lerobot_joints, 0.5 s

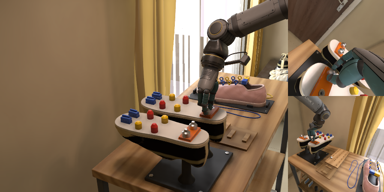R joints 17 24 19 94 33 64 -101, 480 95 179, 0 0 -100, 7 100 0, 6, tips 13 26 104, 15 53 105, 6 37 54. Torso joints 583. Base. Camera 169 875 612, 50 -76 -42, -85 -53 -6
{"j1.pos": 17.0, "j2.pos": 24.4, "j3.pos": 19.1, "j4.pos": 94.2, "j5.pos": 32.7, "j6.pos": 63.6, "j7.pos": -100.7, "grip.pos": 8, "thumb_x.pos": 13.3, "thumb_y.pos": 25.9, "thumb_z.pos": 103.9, "index_x.pos": 14.6, "index_y.pos": 52.5, "index_z.pos": 104.8, "middle_x.pos": 5.8, "middle_y.pos": 36.7, "middle_z.pos": 54.1, "t1.pos": 583.0, "forward.pos": 0.0, "left.pos": 0.0, "turn_left.pos": 0.0}

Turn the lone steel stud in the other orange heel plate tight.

{"j1.pos": 13.2, "j2.pos": 9.3, "j3.pos": 16.0, "j4.pos": 113.7, "j5.pos": 39.1, "j6.pos": 35.0, "j7.pos": -70.7, "grip.pos": 0, "thumb_x.pos": 19.2, "thumb_y.pos": 64.2, "thumb_z.pos": 81.2, "index_x.pos": 20.7, "index_y.pos": 16.4, "index_z.pos": 81.3, "middle_x.pos": 5.8, "middle_y.pos": 37.7, "middle_z.pos": 52.3, "t1.pos": 583.1, "forward.pos": 0.1, "left.pos": 0.0, "turn_left.pos": 0.0}
